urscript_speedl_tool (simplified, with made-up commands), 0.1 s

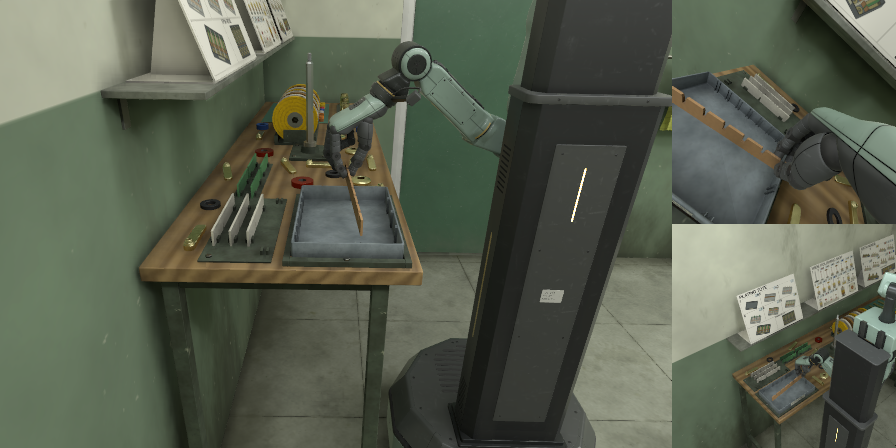R 33 319 969, -2 100 2, -100 -2 -8, 0, tips 20 49 148, 31 67 150, 8 67 149, -14 52 67. Base. Camera 407, 1 43 90, 100 -2 0

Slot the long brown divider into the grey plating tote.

speedl(in_tool([0.009, -0.073, 0.019, -0.17, 0.03, 0.23]), a=5)
rq_move(255)
set_thumb([0.000, 0.000, 0.000])
set_index([0.000, 0.000, 0.000])
set_middle([0.000, 0.000, 0.000])
set_ring([0.000, 0.000, 0.000])
set_base([0.000, 0.000, 0.00])
